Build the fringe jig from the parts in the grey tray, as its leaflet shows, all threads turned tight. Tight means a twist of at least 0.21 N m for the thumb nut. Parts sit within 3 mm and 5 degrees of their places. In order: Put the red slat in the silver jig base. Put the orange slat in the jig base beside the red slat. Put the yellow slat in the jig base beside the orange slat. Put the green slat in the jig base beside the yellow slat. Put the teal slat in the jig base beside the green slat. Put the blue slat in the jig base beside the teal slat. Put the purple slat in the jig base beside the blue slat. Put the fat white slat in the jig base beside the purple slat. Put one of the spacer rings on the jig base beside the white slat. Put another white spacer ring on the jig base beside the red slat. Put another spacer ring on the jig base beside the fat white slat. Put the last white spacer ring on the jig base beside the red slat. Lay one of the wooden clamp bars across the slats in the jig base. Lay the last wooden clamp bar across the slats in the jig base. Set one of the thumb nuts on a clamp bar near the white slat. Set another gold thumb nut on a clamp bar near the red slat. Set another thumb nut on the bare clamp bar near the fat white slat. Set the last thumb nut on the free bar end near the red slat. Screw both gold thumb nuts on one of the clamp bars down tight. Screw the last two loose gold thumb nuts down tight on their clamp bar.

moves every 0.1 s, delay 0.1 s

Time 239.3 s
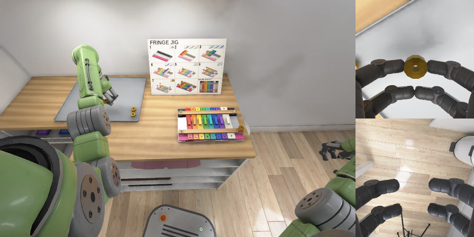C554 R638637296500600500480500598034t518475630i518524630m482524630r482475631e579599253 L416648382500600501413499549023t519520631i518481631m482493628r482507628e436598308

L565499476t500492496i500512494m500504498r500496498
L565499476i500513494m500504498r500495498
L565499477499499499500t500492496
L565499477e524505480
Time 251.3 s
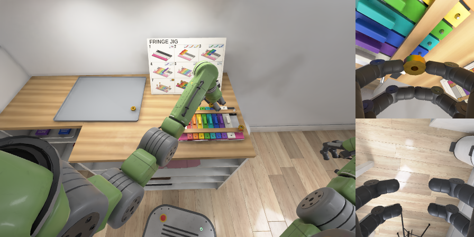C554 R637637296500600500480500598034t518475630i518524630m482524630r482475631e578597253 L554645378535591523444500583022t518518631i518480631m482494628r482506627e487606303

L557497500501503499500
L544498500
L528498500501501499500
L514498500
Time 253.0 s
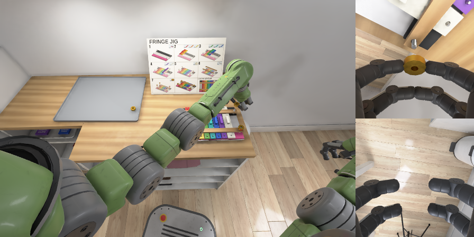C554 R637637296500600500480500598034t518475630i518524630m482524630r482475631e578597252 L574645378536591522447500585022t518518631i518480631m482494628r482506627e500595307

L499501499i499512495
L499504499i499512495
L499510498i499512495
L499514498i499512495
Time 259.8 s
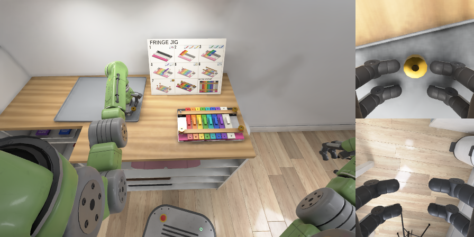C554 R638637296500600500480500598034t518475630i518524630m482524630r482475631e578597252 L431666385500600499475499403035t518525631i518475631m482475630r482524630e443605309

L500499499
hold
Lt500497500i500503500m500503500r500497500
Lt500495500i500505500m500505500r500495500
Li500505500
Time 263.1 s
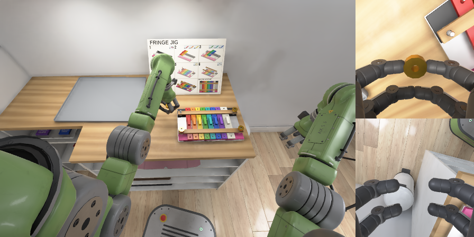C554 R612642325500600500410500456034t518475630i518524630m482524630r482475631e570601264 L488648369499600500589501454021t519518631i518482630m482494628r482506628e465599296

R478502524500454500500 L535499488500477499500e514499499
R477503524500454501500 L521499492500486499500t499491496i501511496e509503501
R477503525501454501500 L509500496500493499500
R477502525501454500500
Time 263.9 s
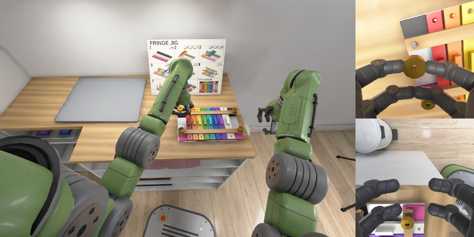C554 R593646347500600500530500405034t518475630i518524630m482524630r482475631e566596276 L499648365500600500597500477021t518518631i518481631m482494628r482506628e469599295

R478503524501454500500e495500518
R478502525501454500500
R478502524501454500500
R478502524500454500500
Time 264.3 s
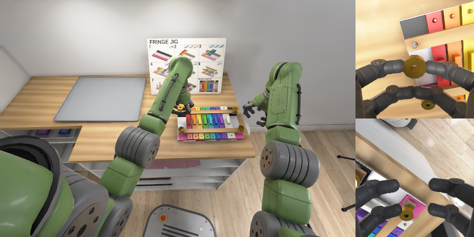C554 R585646357500600500578500437034t518475630i518524630m482524630r482475631e563593283 L499647365500600500597500477021t518518631i518481631m482494628r482506628e469599295

R478503524500454500500
R478503524501455501500
R480503521501459501500
R483501518501465500500
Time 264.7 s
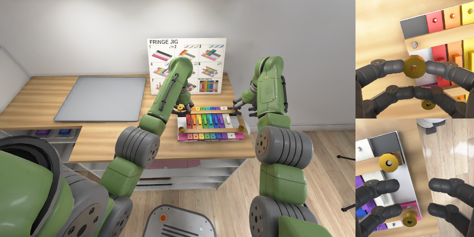C554 R577648367500600499600500495034t518475630i518524630m482524630r482475631e560588291 L499647365500600500597500477021t518518631i518481631m482494628r482506628e469599295

R487501512501474500500
R492500507501484500500
R496499503501493500500
hold
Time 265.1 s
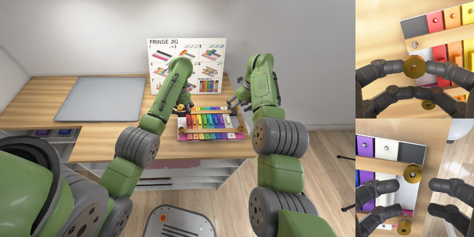C554 R573648371500600499598500522034t518475630i518524630m482524630r482475631e559586295 L499647365500600500597500477021t518518631i518481631m482494628r482506628e469599295

R500499499
hold
R500500498500499500500
R500503499500496500500 L500501501
R501507499500492500500 L501503504
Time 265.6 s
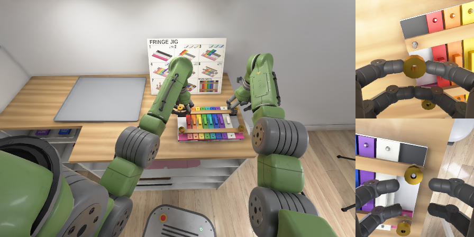C554 R573649371500600500597500525034t518475630i518524630m482524630r482475631e559586295 L499647365500600500597500477021t518518631i518481631m482494628r482506628e469599295

R502513500500488500500 L502508508
R502518500500487500500 L502513510
R501516499501491500500 L501516507
R500510499 L500515502
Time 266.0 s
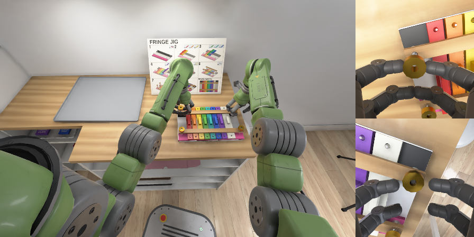C554 R573656371500600500592500540034t518475630i518524630m482524630r482475631e559589295 L499653369500600500597500477021t518518631i518481631m482494628r482506628e470601298

L500511498
L500507498
R499499498 L500503499
hold
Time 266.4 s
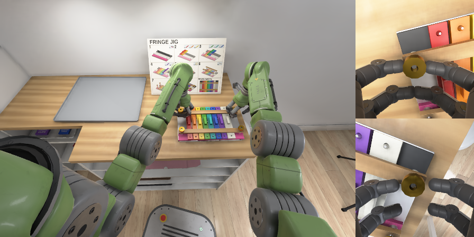C554 R573656371500600500592500540034t518475630i518524630m482524630r482475631e559589295 L500656369500600500597500477021t518517631i518481631m482494628r482506628e470603298

hold
hold
R499499499500501500500t500506500i500495500m500495500r500506500 L498499500500512500500t500496498i501507498m500503499r500497499
R499499499500503500500i500490500m500490500r500511500e500504503 L496499500500525500500t500501500i500501500m500501500r500499500e500500503
R499499499500505500500i500495500m500495500r500505500 L494499502500541500500i500499500m500499500r500501500
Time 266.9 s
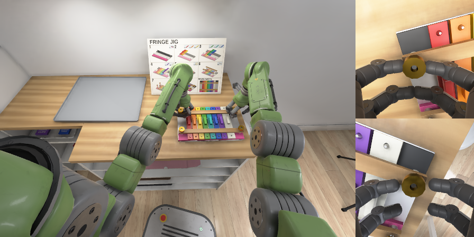C554 R573656371500600500592500539029t518477630i518523631m482523631r482477631e559590295 L499656369500600500594500467021t518518631i518481631m482494629r482506628e470603298

R499500498500506500500t500498500m500495500r500505500 L493500504500554500500
R498500498500509500500t500499499i500497498m500499499r500502498 L493500505500561500500
R498499498500514500500t500502498i500493497m500495497r500506497 L494499506500562500500
R496499498500524500500t500506497i500489495m500492495r500509495 L496499507500562500500i500502499
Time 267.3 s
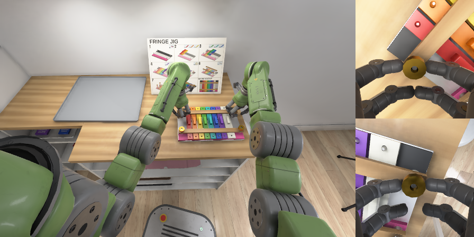C554 R573656371500600500597500525025t518478630i518519630m482516630r482484629e559591294 L496656372500600500535500406025t518520632i518479632m482493629r482507629e469605300

R494499498500535500500m500492496 L498499508500562500500
R491499499500547500500t500508497i500489495m500492497r500507497 L500500508500561500500
R490499500500556500500t500508498i500488495m500495499r500505499 L502499508500561500500
R490499503500560500500 L504499507500562500500t500498499i500502499
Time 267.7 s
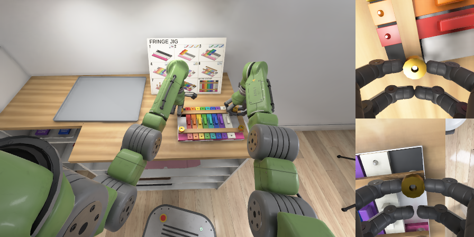C554 R570656371500600500596500473021t518480629i518517630m482508626r482492626e557595295 L496656375500600500460500408024t518519631i518479631m482493629r482508629e470607304

R492499505500561500500 L506499506501562500500
R493499506500562500500 L507500505501562500500
R495500508500562500500t500506497i500488495m500499500r500501500 L508500503500562500500
R497500509500562500500t500505498i500489496m500500501r500500501 L509499501500561500500i500503500
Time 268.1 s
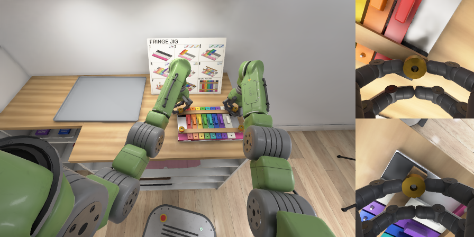C554 R567656374500600500530500405021t518481630i518518630m482507626r482494626e557598298 L499656378500600500401500484024t518519631i518479631m482493629r482508629e472609307

R499499509500562499500t500504498i500490496m500501501r500498501 L509499499500561500500
R501499509500562499500t500503499i500491497m500502501r500498501 L508500497500562500500t500497499i500503499
R504500508500562500500i500492497m500503501r500497501 L508500495500562500500
R506500507501562500500t500502499i500493497 L507500493500562500500
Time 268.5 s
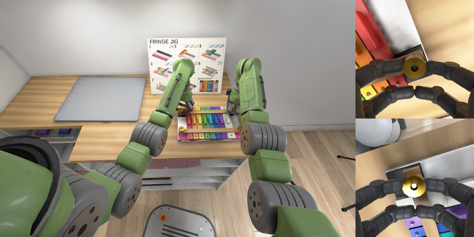C554 R567656378500600500455500411021t518481630i518518631m482508627r482492628e557599301 L503656377500600500418500557024t518519631i518479632m482493629r482508629e474612308

R507500506500562500500m500502501r500498501 L505499492500561500500i500504499
R509500504500562500500t500503499i500492497m500500501 L503500491499561500500
R510499502500562500500t500505498i500490496m500498499r500502499 L502500490500562500500
R510499500500562499500t500506498i500488495m500496498r500504498 L500500490500562500500e499505494
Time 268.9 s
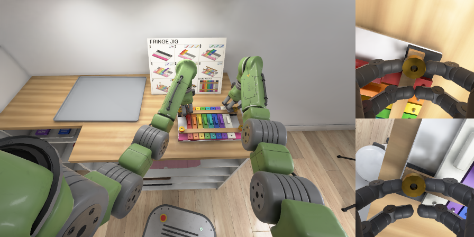C554 R571656380500600500401500490021t518480630i518518631m482510628r482490628e559599304 L505656374500600500503500600024t518518631i518479632m482493629r482508629e475616306

R510500497500562499500e505506500 L498500490500562500500i500505498e498499493
R510500495501562500500i500489495 L496499491500562500500
R509500493501562500500i500490495m500499500r500501500 L494499492500558500500
R507500491500562500500t500505498i500491496m500501501r500499501 L496499495500537500500i500505498
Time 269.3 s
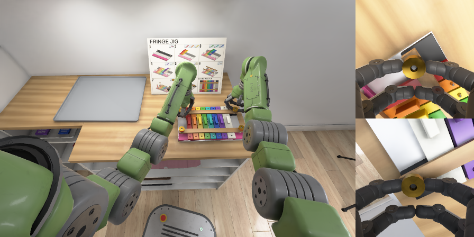C554 R574656379500600500422500562021t518480631i518517631m482507627r482493627e561603303 L504656370500600500572500570024t518519631i518479632m482493629r482508629e474617303

R506500490500562500500
R503500489500562500500t500504498i500492497m500502501r500498501 L500500499500502500500t500498498
R501500489500562500500i500493497m500502501r500498501 L500499499i500506498
R499500489500562500500t500503499m500502501r500498501 L500499499
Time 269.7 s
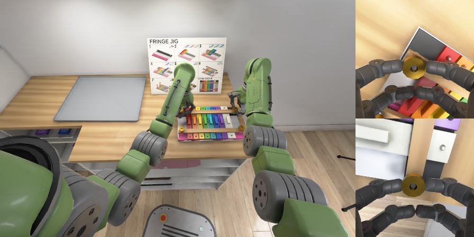C554 R576656375500600500510500600021t518480630i518517631m482509628r482492628e561607300 L503656370500600500585500552024t518519631i518479631m482493629r482508629e473618302

R497500490500558500500m500502501
R497500493500537500500m500501500
L500499499
R499500498500502500500t500505498i500492496m500499499r500501499 Li500506497
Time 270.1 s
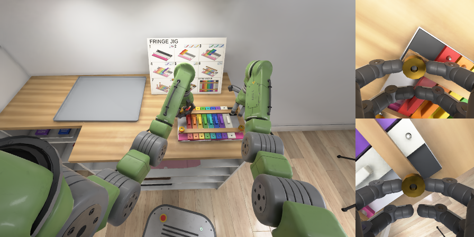C554 R575656373500600500561500580021t518480631i518517631m482510628r482490629e561611298 L503656370500600500585500552024t518519631i518479631m482493629r482508629e473618302

Ri500491496m500498499r500502499
Ri500490496m500497499
Rt500504498i500492496m500498499 Lt500501500i500503498m500497500r500503500
R500499498500498500500t500501499i500497499m500501500r500499500 L500499499500499500500t500505500i500499498m500489501r500511501
R500499499500495500500t500499500i500501500 L501499499500496500500t501505499i500498497m500487501r500513501
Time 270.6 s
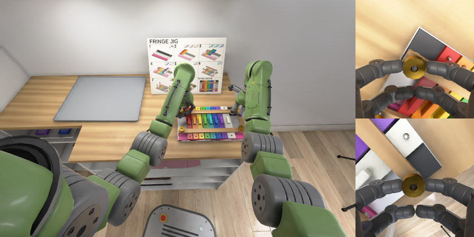C554 R575656373500600500559500581022t518480630i518518631m482509627r482492628e561611298 L503656370500600500585500553027t518522631i518478630m482487629r482513629e473618302

R501500501500484500500t500498500i500501500m500504501r500497501 L502499500500485500500i500498498r500511502
R502499502500471500500t500498500i500502500m500504501r500497501 L503499501500472501500t500499500i500498499m500494501
R502499505500456500500t500497500i500502500m500504501r500496501 L503499504500457501500i500497501
R501498507500445500500t500496500i500504500m500505500r500495500 L504499506500446500500i500498502
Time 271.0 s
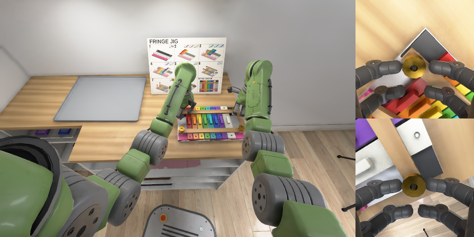C554 R576656375500600500515500599028t518477630i518521631m482513628r482488629e561608300 L504656371499600500551501586030t518522630i518476629m482479630r482521631e474615303

R499499508500440500500t500497500 L503499507500440500500i500500501
R498499508501439500500t500501500i500501500m500506501r500493501 L501499508501439500500i500503501
R495498507501439500500i500499499m500505501r500493501 L498499508501440500500
R494498506500438500500t500503500m500505502r500494502 L497499508500440500500
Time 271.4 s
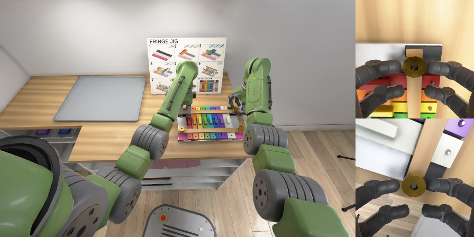C554 R575656378500600500434500575030t518477630i518522631m482519629r482481629e561603302 L504656375500600500468500595028t518522630i518478630m482479630r482521631e474610305

R492498505500438500500 L495499507500440500500e499491507
R491499503500438500500 L493499506501439500500
R490499501501439500500 L491499504501439500500
R490499498501439500500 L491499502500440500500
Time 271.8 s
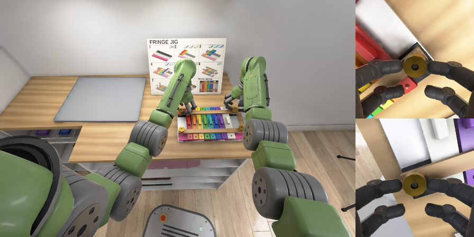C554 R571657380500600500400500497028t518478630i518522630m482521630r482479630e559600304 L502657377500600500407500536028t518522630i518478631m482479630r482521631e473607306

R490498496501439500500 L491498501500440500500
R491499494500438500500 L490499499500440500500
R492500492500438500500 L490499497500439500500
R494499491500438500500 L491500495500439500500
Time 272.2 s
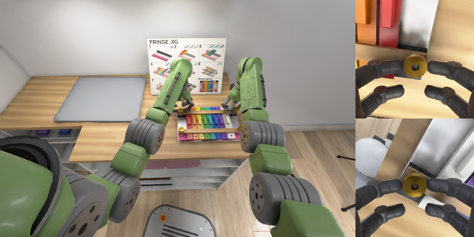C554 R568657379500600500431500428028t518478630i518522630m482521630r482479630e557601302 L498657377500600500407500462028t518522630i518478631m482479630r482521631e471602305

R495499490500438500500e499501497 L493499493501440500500e496496494
R497499489500439500500 L494499491500440500500
R500499489500439500500 L495499490500440500500
R502500489500438500500e500500497 L497500490500439500500e498500493
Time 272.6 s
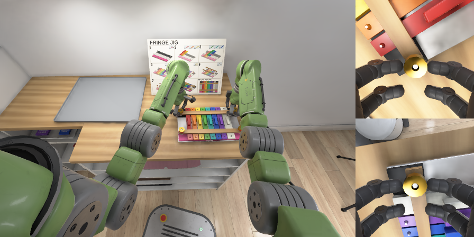C554 R567658375500600500512500401028t518478630i518522630m482521630r482479630e557603298 L496657375500600500469500405028t518522631i518478631m482479630r482521631e469601302

R504498490500438500500 L500500490500439500500
R505499491500439500500e501500497 L502499490500440500500e500503494
R507499493500438500500e502501499 L504499490500440500500e501501495
R507500494500442500500e502502500 L505499491500440500500e502502496
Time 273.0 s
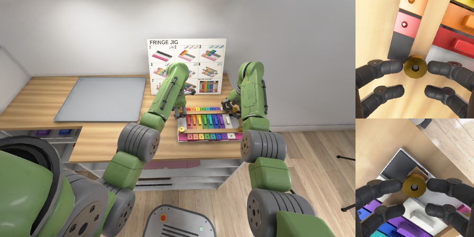C554 R570657372500600500589500455028t518478630i518522630m482521630r482479630e557603296 L497657371500600500561500421028t518522631i518478631m482479630r482521631e469601299

R505499497500463500500 L506499493500439500500e503500498
R502500498500486500500e501499502 L507499495500443500500e503500500
Re501500502 L505500496500463500500e503499501
R500499498500500500500 L502500498
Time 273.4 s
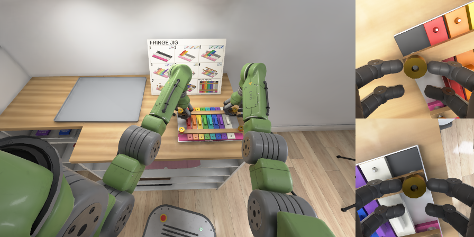C554 R570658371500600500597500476028t518478630i518522630m482521630r482479630e558604295 L499657369500600500596500472028t518522631i518478631m482479630r482521631e470601298

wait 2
L499499499500500500500
hold
R499499499500501500500t500506500i500495500m500496500r500505500 L500499499500501500500t500495500i500505500m500505500r500495500
R499499499500502500500 L500499498500502500500
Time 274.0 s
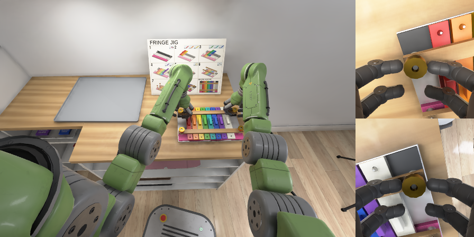C554 R570658371500600500597500476026t518479631i518521630m482521630r482480631e558604295 L499657369500600500597500474026t518521631i518479631m482480630r482521631e470601298

R499499499500504500500t500501500m500495500r500505500 L499499498500504500500t500501500i500502500r500495500
R500499499500505500500i500499499m500500501r500501500 L498500499500505500500t500500499i500502499m500501500r500499499
R499500499500508500500t500503498i500495497m500497498r500503498 L498500499500508500500t500497498i500507497m500503498r500496498
R498500499501511500500t500506497i500491496m500494497r500506497 L498500499500511500500t500493497i500510495m500507496r500493496
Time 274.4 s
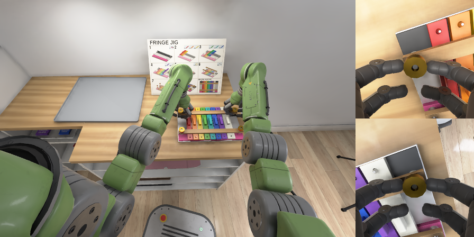C554 R570658371500600500596500471025t518479631i518520631m482517631r482484630e558604295 L499657369500600500595500468025t518521631i518480631m482484630r482516630e470602298

R497499500501519500500t500508496i500489495m500491495r500509495 L497499500500519500500t500492497i500511495m500508496r500492496
R495499501500529500500 L496499501500529500500
R494499502500541500500t500506498i500492498m500498500r500502500 L495499503500540500500t500495499i500507498m500500501r500500501
R493498504500551500500i500493498m500502502r500498502 L494499505500550500500t500496498i500506498m500497502r500503502
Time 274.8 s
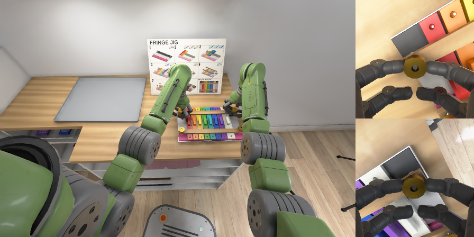C554 R569658372500600500581500441022t518481630i518519630m482509626r482492626e557605296 L498658370500600500579500439023t518519630i518481630m482491626r482509626e469603298

R494499506500558500500i500492497m500502502r500498502 L494499506500556499500
R495499507500561500500t500507497i500490496m500499500r500501500 L495500507500558500500i500508497m500499500r500501500
R497499508500561500500i500489495m500498499r500502499 L498500508501558500500t500495497i500509496m500502499r500498499
R499499508500561500500t500508496i500488494m500497498r500503498 L500499508500558500500t500494498i500509496m500503499r500497499
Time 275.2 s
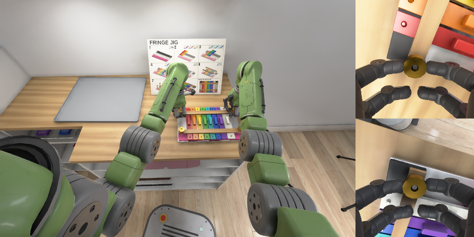C554 R567658375500600500511500401022t518481631i518520631m482510628r482491628e557605299 L496658373500600500513500401022t518519630i518481630m482488628r482512628e469606301

R502499508500561500500 L502499508500558500500t501493497i500510495m500504498r500496498
R504499508501561499500 L503499507500558500500i500511495
R505499506501561499500t500507497i500488495 L505499506500558500500
R507499505500562500500 L507499505500558500500
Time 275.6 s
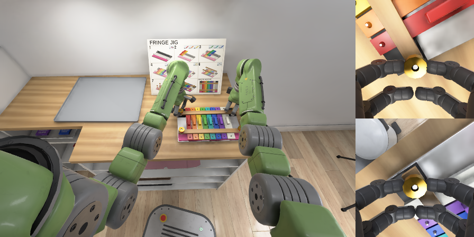C554 R569658379500600500424500435022t518481631i518519631m482508626r482493626e557604302 L497658377500600500428500431021t519518630i518481630m482492626r482508626e471608305

R508499503500561500500e504492506 L508499503500558499500e506513509
R509499502500561500500 L509499501500558499500
R509499499500561500500t500506497i500489496m500501501r500499501 L509499500500558500500
R509499496500562500500i500491496 L509499498500558500500
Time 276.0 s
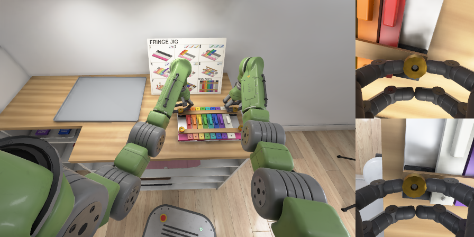C554 R572657380500600500400500506021t518481631i518518630m482508626r482493626e560601304 L500657378500600500400500496021t519519630i518482630m482492626r482508626e473611307

R508499494500562499500m500502501r500498501 L508499496500558500500t499494497i500510496m500500501r500500501
R507499492500561499500i500492497 L507499494500558500500i500509496m500499501r500501501
R505499491500561500500t500505498i500493497 L506499493500558500500
R504499490500561500500t500505497 L505499491500558499500t500495497
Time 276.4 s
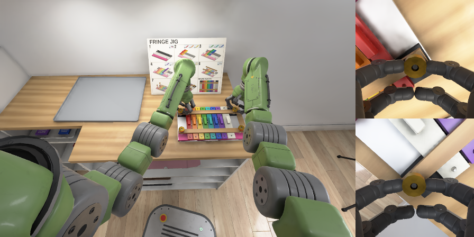C554 R575657378500600500450500587021t518481631i518518631m482510627r482491627e561605302 L504657376499600499438500578021t518518630i518481630m482492627r482508627e475613307

R502499489500561500500t500506497i500492496 L503499491500558499500i501508496m500499500r500501500
R500499489500561499500i500491496m500499500r500501500 L501499490500558500500t500495498
R497499490500562500500t500507496i500490495 L499500490500558500500
R495499490500562500500m500498499r500502499 L498500490500558500500e498502494
